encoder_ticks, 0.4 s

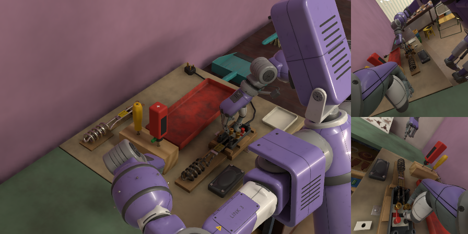R joints 113 50 -89 120 88 -52 -6, 434 -50 902, -1 -1 -100, 26 97 -1, 7, tips 16 32 124, 16 63 125, 6 45 63, -10 42 56. L joints 109 106 -74 119 126 -73 -59, 329 359 982, 0 0 -100, -36 93 0, 0, tips 21 -44 80, 17 -46 124, 6 -44 75, -10 -40 66. Torso joints 376. Base. Camera -335 856 1926, 58 -50 -64, -64 -77 2
3336,2618,1033,3411,3048,1458,1974,7,16,32,124,16,63,125,6,45,63,-10,42,56,3288,3254,1211,3401,3487,1219,1375,0,21,-44,80,17,-46,124,6,-44,75,-10,-40,66,376,0,0,2048

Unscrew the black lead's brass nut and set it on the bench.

3314,2628,1049,3513,2780,1399,2404,7,16,31,124,15,62,125,6,45,63,-10,43,56,3290,3254,1214,3402,3486,1218,1378,0,21,-44,80,17,-47,125,6,-44,75,-10,-40,67,375,0,0,2048
